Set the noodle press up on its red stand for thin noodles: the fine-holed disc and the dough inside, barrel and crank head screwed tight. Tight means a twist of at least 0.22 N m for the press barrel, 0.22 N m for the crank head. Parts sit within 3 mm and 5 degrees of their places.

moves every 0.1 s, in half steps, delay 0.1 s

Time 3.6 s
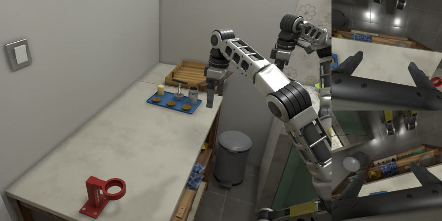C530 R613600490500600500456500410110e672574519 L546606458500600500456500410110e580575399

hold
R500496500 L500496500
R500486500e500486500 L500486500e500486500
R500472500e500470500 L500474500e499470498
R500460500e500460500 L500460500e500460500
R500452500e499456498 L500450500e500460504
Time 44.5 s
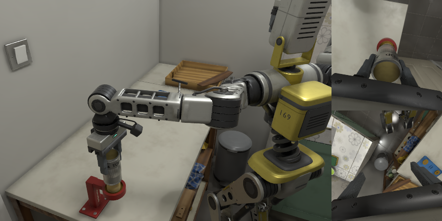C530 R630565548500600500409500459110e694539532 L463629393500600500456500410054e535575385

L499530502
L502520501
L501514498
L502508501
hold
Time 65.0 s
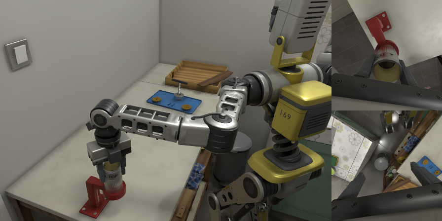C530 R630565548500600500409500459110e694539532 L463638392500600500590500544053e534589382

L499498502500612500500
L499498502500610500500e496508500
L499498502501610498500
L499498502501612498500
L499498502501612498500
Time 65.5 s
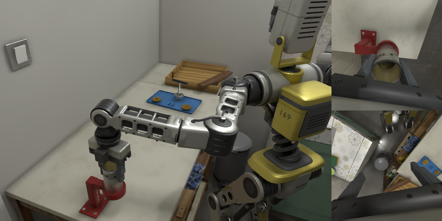C530 R630565548500600500409500459110e694539532 L463638392500600500589500454053e534591382

L499498502500610500500e500506500
L499498502500604500500
L499498502500568500500
hold
hold
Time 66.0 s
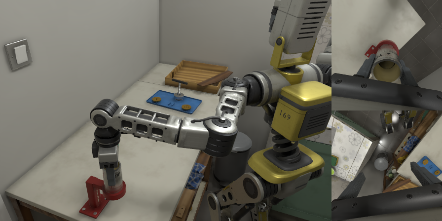C530 R630565548500600500409500459110e694539532 L463638393500600500510500401054e534591382

hold
L500498500500502500516
hold
hold
L500500500
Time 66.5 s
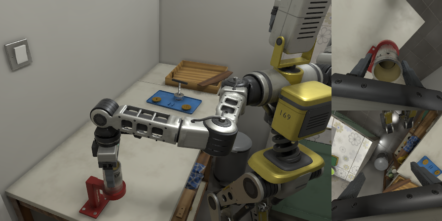C530 R630565548500600500409500459110e694539532 L463638393500600500508500400070e534591382

L500486500
L500462500
L500440500
L500430500e493476506
L500444500e491486505
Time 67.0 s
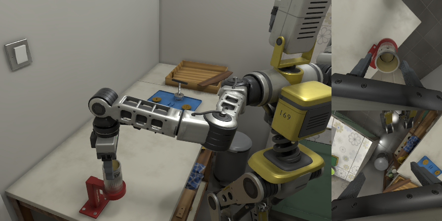C530 R630565548500600500409500459110e694539532 L463628393500600500507500400070e533588383

L500474500
hold
hold
hold
L498482521501494498465
L496468548501486498500
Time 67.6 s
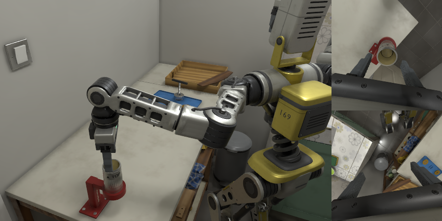C530 R630565548500600500409500459110e694539532 L463623393500600500508500400070e532586384

L492476583499476497500e480462518
L490492606499468497500
L489504618501464496500e463468528
L488510620503462497500e459470533
L493512620501462496500
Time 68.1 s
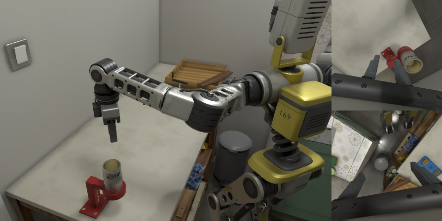C530 R630565548500600500409500459110e694539532 L460619419503600500534499406035e525578389

L497512620503462497500
L499512620503462497500
L502512619503460497500
L505512621503460497500
L508512620503460497500e446526547
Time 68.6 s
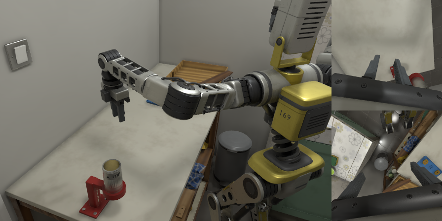C530 R630565548500600500409500459110e694539532 L460622452505600504565499424035e511576400

L510514619503460497500e443536555
L514514620505460498500e446542560
L519512620505460498500e447554567
L521512619504458500500
L525512616504458500500
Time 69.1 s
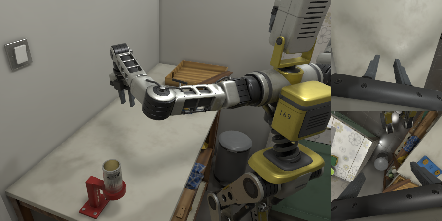C530 R630565548500600500409500459110e694539532 L464626484505599509588499453035e496587416

L529512615505458498500
L531512616505458498500
L535514616504458500500e483552601
L541514613504460500500e491532598
L544512610504460500500e498520592
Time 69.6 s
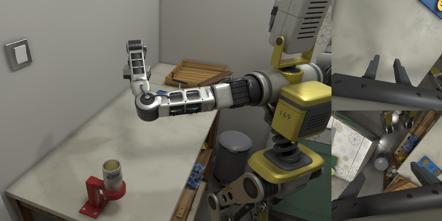C530 R630565548500600500409500459110e694539532 L472629516502599514600500490035e487605442

L546512609504458501500e503510590
L549512608506458502500e509508590
L554512606506460500500e513500585
L558514603504460500500e519498585
L558512601506458502500
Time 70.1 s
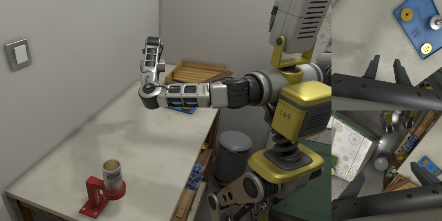C530 R630565548500600500409500459110e694539532 L486633545495598517596500528035e489608467

L561512600506460502500
L564512597504460501500
L570512595504460501500
L572512594505460504500
L573512592505462504500
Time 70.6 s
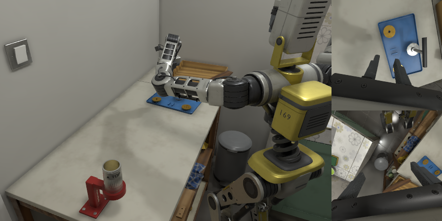C530 R630565548500600500409500459110e694539532 L504636572487598517579500562035e500608493

L574516588503462503500
L573522581503464503500
L556534564504472501500
L536542540504482501500
L516530519502492501500
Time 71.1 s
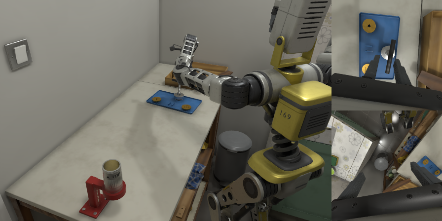C530 R630565548500600500409500459110e694539532 L522643593479597514556500583035e521605515

L504510506500498500500
L500500500
hold
hold
hold
L495520502
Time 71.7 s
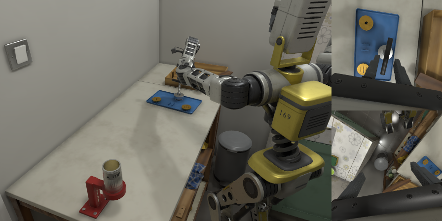C530 R630565548500600500409500459110e694539532 L523645594478597514554500584035e525605517

L492542503
L489554506
L488554508
L491548507
L491540505
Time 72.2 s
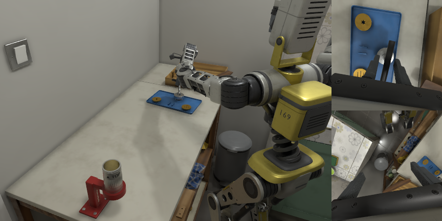C530 R630565548500600500409500459110e694539532 L521656596478597514554500584035e526609517

L492528503
L495518502
L499508502
hold
hold
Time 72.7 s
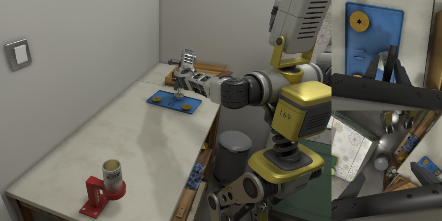C530 R630565548500600500409500459110e694539532 L519663597478597514554500584035e528612517

L500500500500500500465
hold
hold
hold
L500498500
L500484500
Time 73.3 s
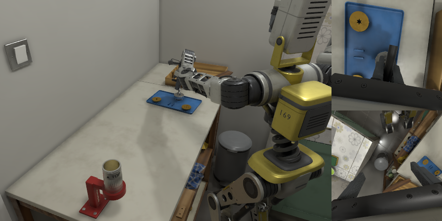C530 R630565548500600500409500459110e694539532 L519663597478597514554500584014e528612517

L500466500
L500442500
L500432500
L500454500
L500484500
